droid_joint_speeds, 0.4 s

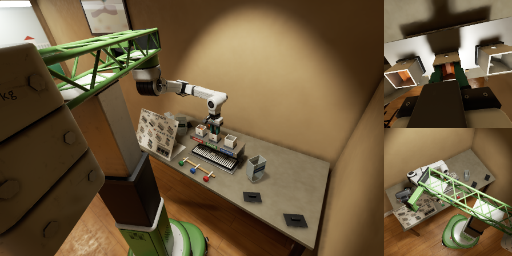R joints 9 69 101 116 -66 -90 -97, 440 -335 216, 0 -1 -100, -50 -86 0, 32. Torso joints 596. Base. Camera -498 -367 890, 82 16 -55, 14 -99 -8

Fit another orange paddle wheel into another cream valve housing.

[0.00, 0.00, 0.00, 0.00, 0.00, 0.00, 0.00, 0.50, 0.000, 0.000, 0.000, 0.000]
